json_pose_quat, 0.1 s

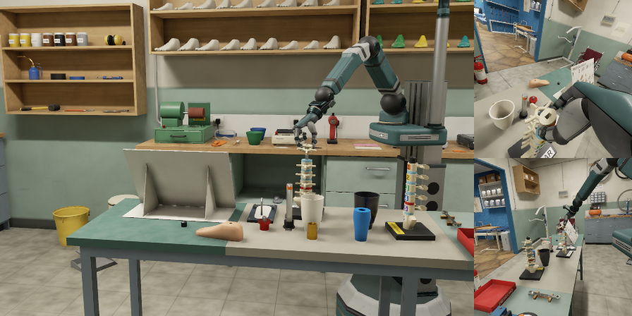R 592 405 277, -7 41 -91, 100 8 -4, 21, tips 16 21 124, 15 69 126, 7 44 66. Base. Camera 1043 2078 546, -11 -98 -18, -99 11 0
{"arm": {"position": [0.592, 0.405, 0.277], "rotation": [0.167, -0.665, -0.716, -0.129], "gripper": 0.021, "thumb": [0.016, 0.021, 0.124], "index": [0.015, 0.069, 0.126], "middle": [0.007, 0.044, 0.066]}, "base": [0.000, 0.000, 0.000]}

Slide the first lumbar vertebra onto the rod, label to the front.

{"arm": {"position": [0.592, 0.405, 0.276], "rotation": [0.147, -0.645, -0.743, -0.103], "gripper": 0.006, "thumb": [0.016, 0.026, 0.123], "index": [0.015, 0.064, 0.125]}}
